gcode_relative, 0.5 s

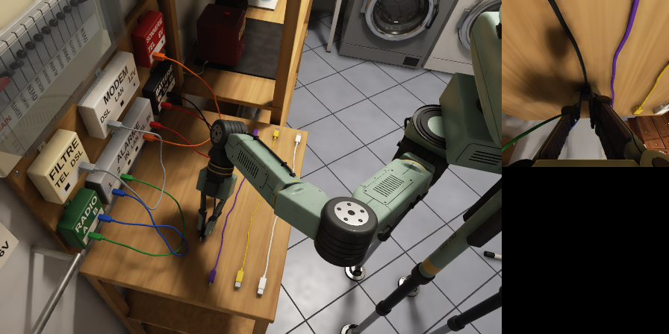R 706 206 27, 9 57 -82, -99 15 0, 12. Base. Camera 540 638 873, 9 -60 -79, -97 -22 6

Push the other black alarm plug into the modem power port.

G91 G1 X5.6 Y-17.2 Z60.0 A-0.1 B-0.1 C-5.6 S0.0
